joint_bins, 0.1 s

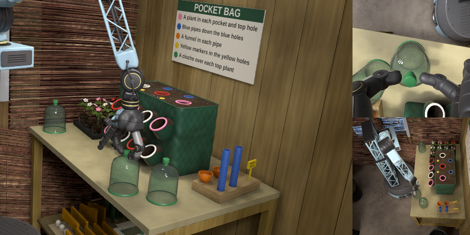R joints 89 51 14 112 -31 20 -127, 187 -582 133, 0 0 -100, 25 97 0, 32, tips 0 -30 158, 30 111 168, 0 26 160, -30 111 168. Torso joints 610. Camera -953 -1412 682, 84 47 -27, 52 -85 11

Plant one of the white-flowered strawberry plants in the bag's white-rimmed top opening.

128 127 128 128 128 128 128 55 128 128 128 128 129 127 128 128 128 128 129 127 128
